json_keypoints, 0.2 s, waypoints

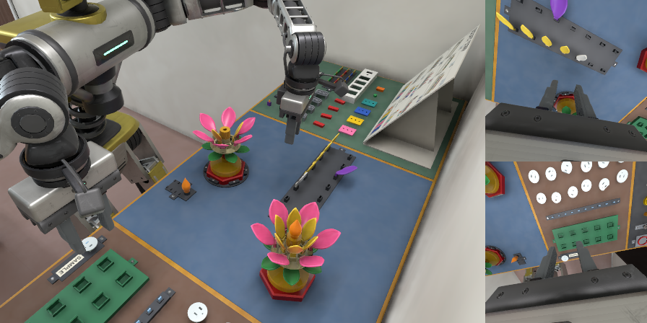R 300 -330 237, 0 0 -100, -21 -98 0, 38. L 468 125 148, -3 -1 -100, -2 -100 1, 33. Base. Camera 607 -522 633, -28 69 -66, 92 39 1
{"right": {"points": [300.1, -329.7, 356.7, 306.1, -301.1, 236.7, 293.8, -358.3, 236.8]}, "left": {"points": [471.3, 126.0, 268.3, 467.4, 98.8, 148.6, 468.6, 151.2, 148.1]}, "base": [0.0, 0.0, 0.000]}

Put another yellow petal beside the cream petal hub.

{"right": {"points": [300.1, -329.9, 356.8, 306.1, -301.2, 236.8, 293.7, -358.4, 236.8]}, "left": {"points": [519.2, 135.7, 233.4, 512.3, 109.5, 113.6, 521.3, 161.2, 113.2]}}
